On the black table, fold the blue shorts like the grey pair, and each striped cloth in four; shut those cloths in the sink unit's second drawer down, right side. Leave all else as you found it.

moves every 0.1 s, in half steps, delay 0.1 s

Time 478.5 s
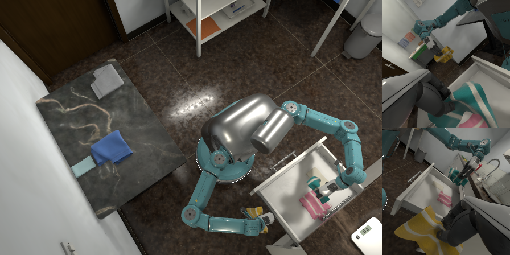C569 R581893276499600500596500529003t515529624i521546624m505547625e492865278 L655885309500600501582500557004t513468625i521450625m504449625e693862384

hold
hold
hold
hold
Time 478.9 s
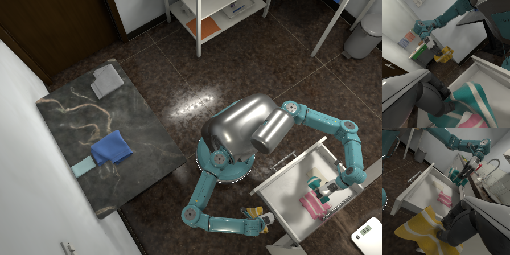C569 R581893276499600500596500529003t515529624i521546624m505547625e492865278 L655885309500600501582500557004t513468625i521450625m504449625e693862384

hold
hold
hold
hold
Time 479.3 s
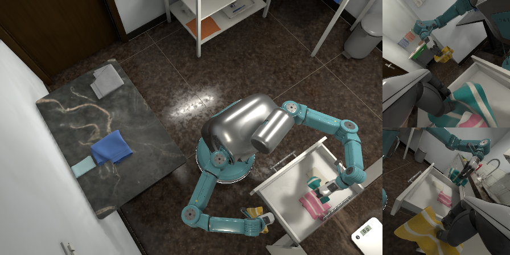C569 R581893276499600500596500529003t515529624i521546624m505547625e492865278 L655885309500600501582500557004t513468625i521450625m504449625e693862384

hold
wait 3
L494504502500492500500
L491508505500484500500
L489510506500482500500
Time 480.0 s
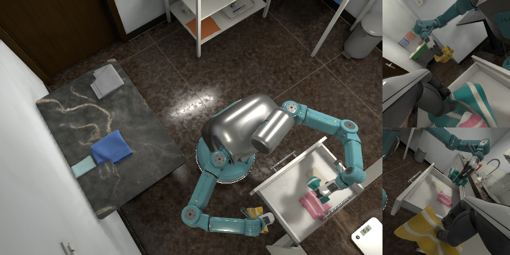C569 R581893276499600500596500529003t515529624i521546624m505547625e492865278 L655885309500600501581500559004t513468625i521450625m504449625e693863384

L489510506500482500500
L488510504500480500500
L486512505500478500500
L488512507500478500500
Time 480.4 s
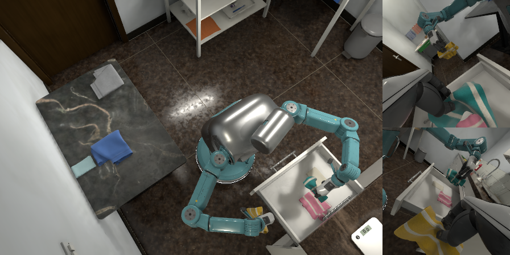C569 R581893276499600500596500529003t515529624i521546624m505547625e492865278 L652887310500600501572500570004t513468625i521450625m504449625e694863388

L485512507498476501500
L484514505498474501500
L484516505500474500500
L484518505500472500500
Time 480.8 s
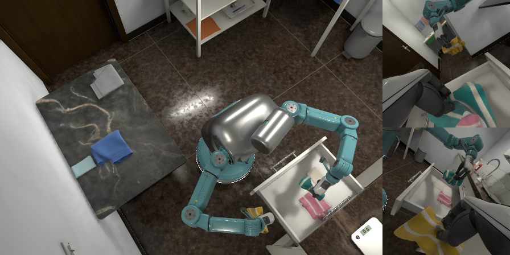C569 R581893276499600500596500529003t515529624i521546624m505547625e492865278 L649890312499600500558500582004t513468625i521450625m504449625e696864391

L482518506499470498500
L481520505500468500500e501492504
L480522503500468500500
L477524503500466500500
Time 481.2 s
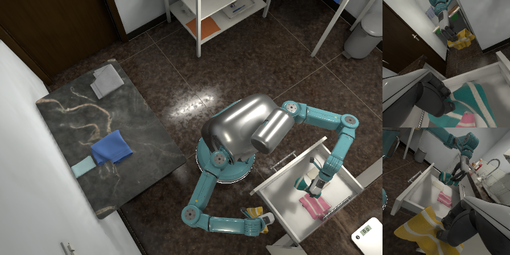C569 R581893276499600500596500529003t515529624i521546624m505547625e492865278 L645894313500600500538500592004t513468625i521450625m504449625e696863392

L477524503502464499500
L478524502503464500500
L476524501503464500500
L474524500503462500500
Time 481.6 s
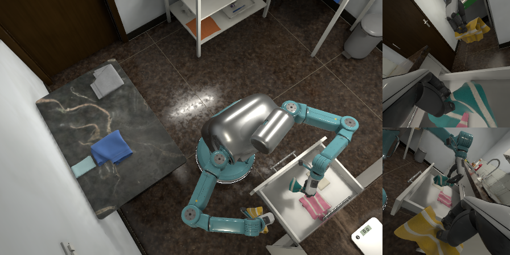C569 R581893276499600500596500529003t515529624i521546624m505547625e492865278 L641900314500600501513499599004t513468625i521450625m504449625e695863389

L474524500503462500500t503487497
L477526500503464500500e481498459
L477528500504466502500
L479528499504466502500
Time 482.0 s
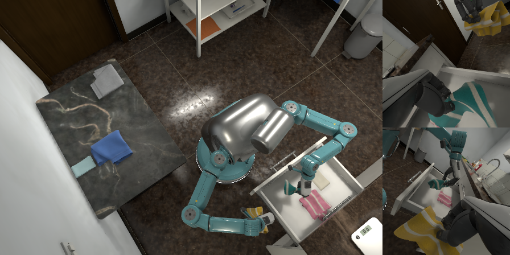C569 R581893276499600500596500529003t515529624i521546624m505547625e492865278 L635905314499600503486496599004t512468625i521450625m504448626e691863380

L480530498503466500500
L480534498504468499500
L482536496506472501500
L484540492507476502500
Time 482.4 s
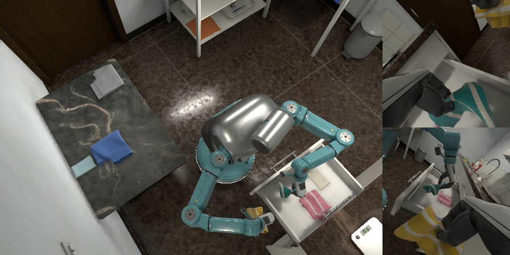C569 R581893276499600500596500529003t515529624i521546624m505547625e492865278 L631912314498600506462493592004t512468625i521450625m504448626e686866371

L485546491508480504500
L489548489508484507500e482522481
L493546488508486507500
L496540485506488505500
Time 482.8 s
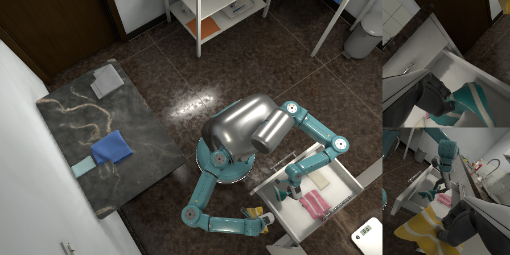C569 R581893276499600500596500529003t515529624i521546624m505547625e492865278 L627921312493599511448487584004t512468625i521450625m504448626e681871365

L499536486508490504500
L502532483508496504500
L504528479508498507500
L505524474508500507500
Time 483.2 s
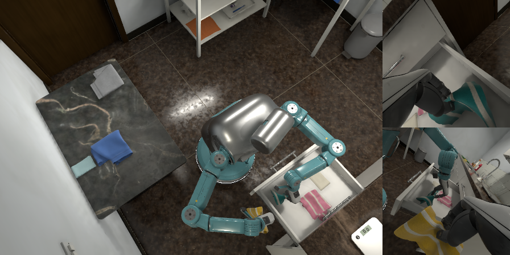C569 R581893276499600500596500529003t515529624i521546624m505547625e492865278 L627929309489598517443480580004t512468625i521450625m504448626e678875363

L505520474506500505500
L503512485
L502504496
hold
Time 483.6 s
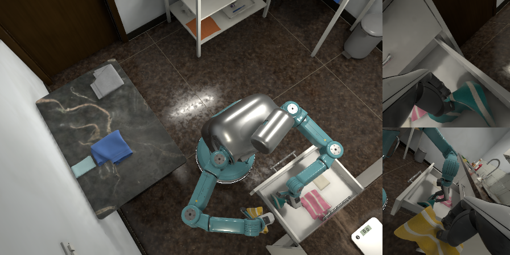C569 R581893276499600500596500529003t515529624i521546624m505547625e492865278 L628934304485597521444474578004t512468625i521450625m504448626e676878362

L500500500
hold
hold
hold
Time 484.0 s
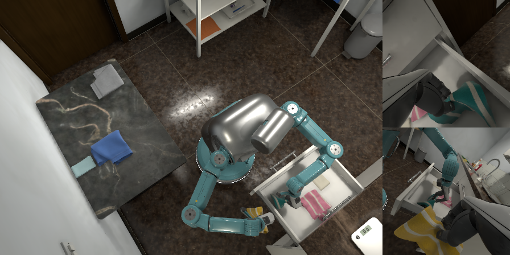C569 R581893276499600500596500529003t515529624i521546624m505547625e492865278 L628934304485597521444474578004t512468625i521450625m504448626e676878362

hold
L502500499
L504502495
L506506488501500502500
L508508484
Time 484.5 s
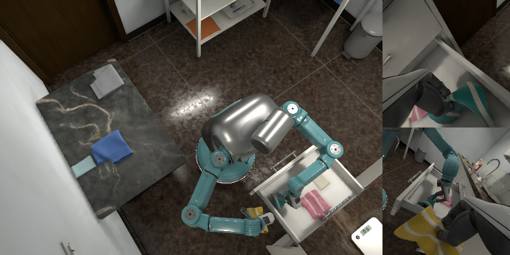C569 R581893276499600500596500529003t515529624i521546624m505547625e492865278 L628934303485597521443474578004t512468625i521450625m504448626e676878362

L511508484
L512506483
L512508480
L512508480
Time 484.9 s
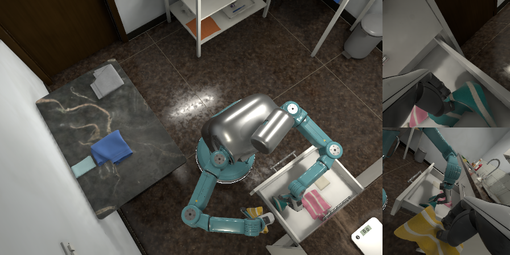C569 R581893276499600500596500529003t515529624i521546624m505547625e492865278 L630936300485596522444473578004t512468625i521450625m504448626e676879361

L514510479501500502500
L516510475
L518510474497500500500e495496494
L518508474495500496500
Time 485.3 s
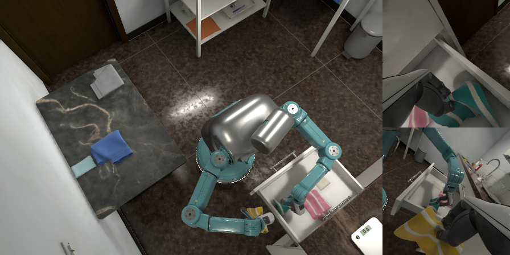C569 R581893276499600500596500529003t515529624i521546624m505547625e492865278 L633938295484596522444472578004t512468625i521450625m504448626e674880360

L520508474494500495500
L520510474494500495500
L520510474494500495500
L518508474492500496500
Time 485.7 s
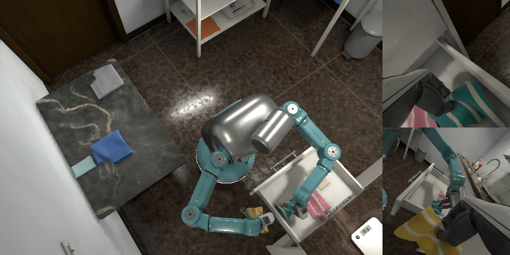C569 R581893276499600500596500529003t515529624i521546624m505547625e492865278 L638940289487597518443477579004t512468625i521450625m504448626e673879359

L519506475491500495500
L517506476489500493500
L516506478488500491500
L514504479488500491500
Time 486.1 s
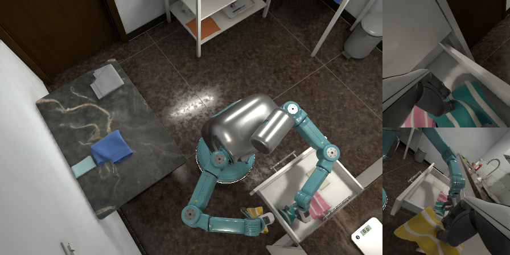C569 R581893276499600500596500529003t515529624i521546624m505547625e492865278 L642941283491599512443485580004t512468625i521450625m504448626e672880359

L514504482488500491500
L511506484489500493500
L509508488492500493500
L505512491494500495500
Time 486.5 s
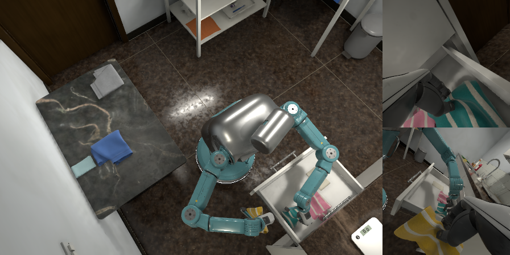C569 R581893276499600500596500529003t515529624i521546624m505547625e492865278 L645943279496600504442495581004t512468625i521450625m504448626e672882358

L504514492494500495500
hold
hold
hold
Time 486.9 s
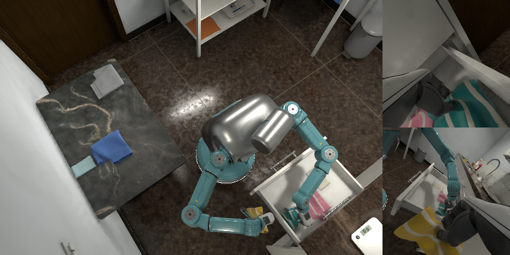C569 R581893276499600500596500529003t515529624i521546624m505547625e492865278 L646945277500600500442500581004t512468625i521450625m504448626e671883358

hold
L500504500
L499506498
L498508497
L498510497e494498495
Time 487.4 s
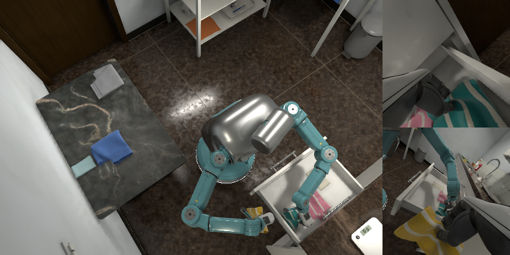C569 R581893276499600500596500529003t515529624i521546624m505547625e492865278 L646945277500600500442500581004t512468625i521450625m504448626e671883358

L496512498
L496512498
hold
hold
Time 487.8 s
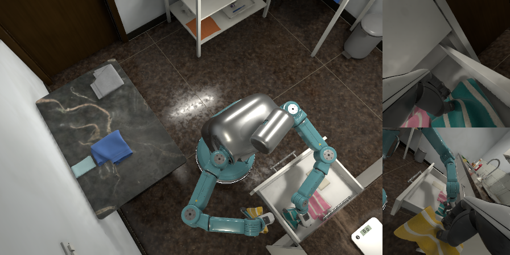C569 R581893276499600500596500529003t515529624i521546624m505547625e492865278 L645947276500600500442500581004t512468625i521450625m504448626e670883357

hold
hold
hold
hold
L500506500
hold
hold
L500506500
L500508500
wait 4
Lt504488497
Lt503497499i500497501m500494501
Lt503512500i500482502m500482501
Lt503521500i500470501m500470501
Lt502524500i499472499m500476499
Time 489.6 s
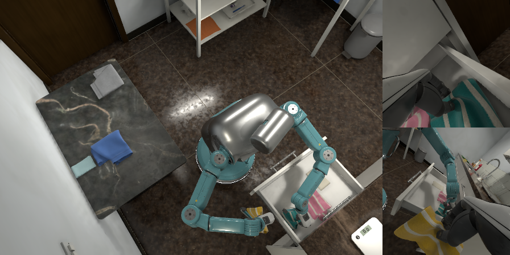C569 R581893276499600500596500529003t515529624i521546624m505547625e492865278 L645948276500600500442500581009t514468624i522445627m504442626e669884357

Lt501520499i499481498m500484499
Lt501514498i500492498
hold
hold
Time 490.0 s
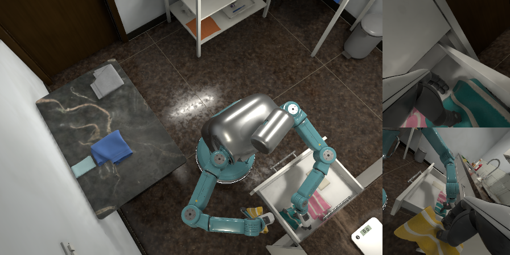C569 R581893276499600500596500529003t515529624i521546624m505547625e492865278 L645948276500600500442500581061t516493624i521418626m504418626e669884357

Lt499497501
Lt499494501
Lt499493501
hold
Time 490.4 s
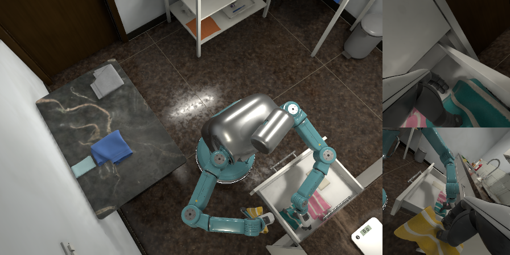C569 R581893276499600500596500529003t515529624i521546624m505547625e492865278 L645948276500600500442500581063t515494624i521417625m504417626e669884357

Lt500497501
Lt500497501
L500502500t500498500
L500506500
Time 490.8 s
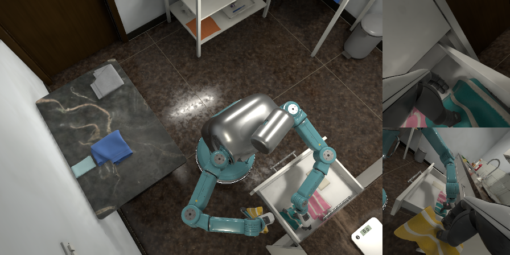C569 R581893276499600500596500529003t515529624i521546624m505547625e492865278 L645948276500600500442500581058t515490625i521417625m504417626e669884357

L500508500
hold
Lt501498500
L501506502
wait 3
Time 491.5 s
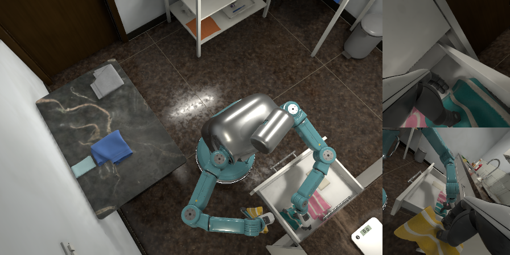C569 R581893276499600500596500529003t515529624i521546624m505547625e492865278 L645948276500600500442500581058t515490624i521417625m504417626e669884357

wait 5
Lt501499501
hold
L500508500
hold
L500506503
hold
Lt501499500
hold
Lt501499499
Lt501500499
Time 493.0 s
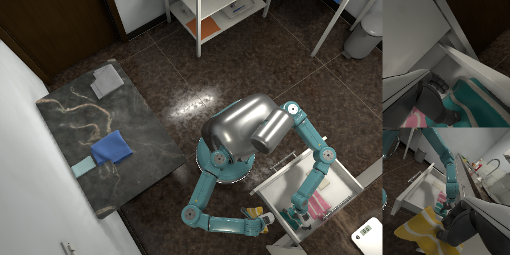C569 R581893276499600500596500529003t515529624i521546624m505547625e492865278 L645948276500600500442499581057t515489624i521417625m504417626e669884357

hold
L500506500
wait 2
L500490500
L500476500
L504464499
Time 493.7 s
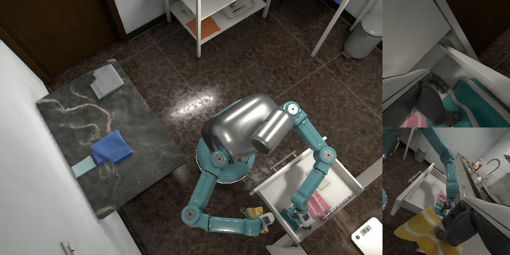C569 R581893276499600500596500529003t515529624i521546624m505547625e492865278 L645947276500600500442500581058t516489624i521417625m504417626e669884357

L507458502t500500501
L513458510499502498500
L519462515499504498500t499500500
L521468517500504500500
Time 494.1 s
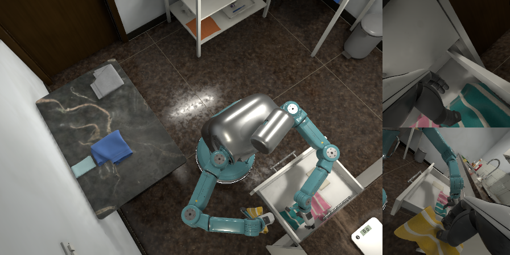C569 R581893276500600500596500529003t515529624i521546624m505547625e492865278 L647938278501600499443501582058t516490625i521417625m504417626e672880359

L518476516
L511488511e514486512
hold
hold
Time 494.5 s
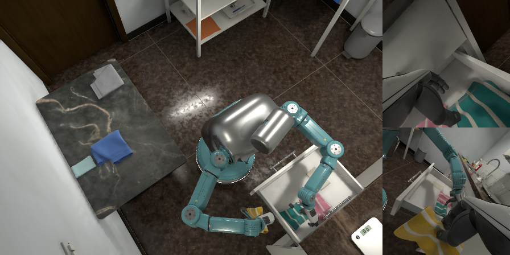C569 R581893276500600500596500529003t515529624i521546624m505547625e492865278 L650934281500600499444501583058t515489624i521417625m504417626e677877362

hold
L494500499
L488500501
L484502502
L484504502
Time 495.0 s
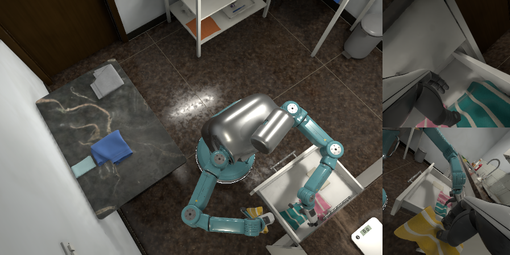C569 R581893276499600500596500529003t515529624i521546624m505547625e492865278 L649934281500600500444501583058t515489624i521417625m504417626e677877362

L484504502
L482506504
L482508504501498502500
L482508504
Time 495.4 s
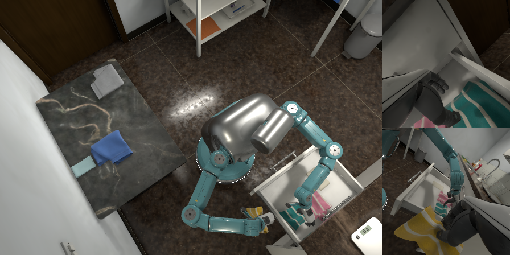C569 R581893276499600500596500529003t515529624i521546624m505547625e492865278 L646935281500600499444501583058t515489624i521417625m504417626e675877361

L482508504500498500500
L482510506
L485514507500498500500
L486514505
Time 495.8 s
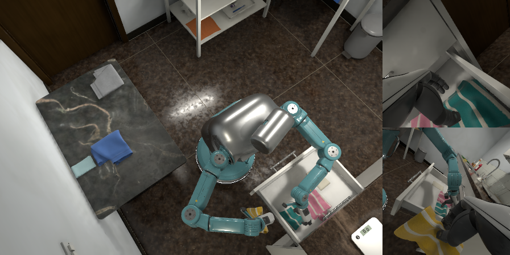C569 R581893276499600500596500529003t515529624i521546624m505547625e492865278 L642937282500600500443500582058t515489624i521417625m504417626e674879360

L488516507
L491518507
L492520509
L493518511
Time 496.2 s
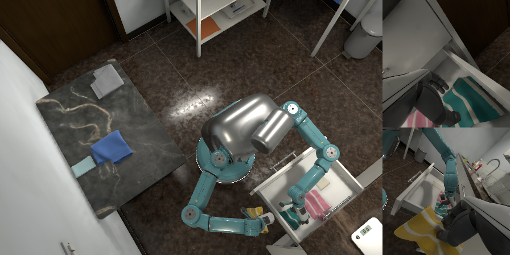C569 R581893276499600500596500529003t515529624i521546624m505547625e492865278 L639940284500600500442500581058t515489624i521417625m504417626e673881359

L491514512
L491512512e500500500
L491510512
L493510511
